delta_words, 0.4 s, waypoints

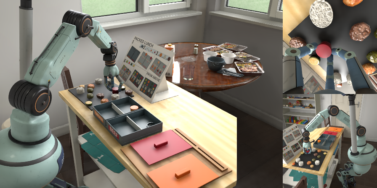R -170 717 1489, 5 100 -2, -89 5 45, 27, tips 0 -44 146, 8 6 146, -9 6 146. Base. Camera 752, 0 45 89, 100 0 0

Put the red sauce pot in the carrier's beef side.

R right 1 up 26 near 3 close 15t500509499i496495498m504496497 B500500500
